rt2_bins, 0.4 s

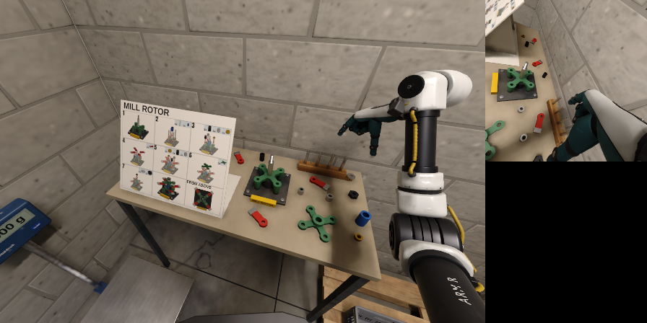R 559 -380 269, 0 0 -100, 89 45 0, 72, tips 15 -12 123, 15 105 124, 6 43 75, -10 40 67, -22 39 62. Base. Camera 90 -8 622, 74 -3 -67, -4 -100 0

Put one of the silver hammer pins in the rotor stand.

0 156 139 106 128 128 106 130 128 140 129 128 113 128 128 128 128 128 128 128 129 128 126 128 128 128
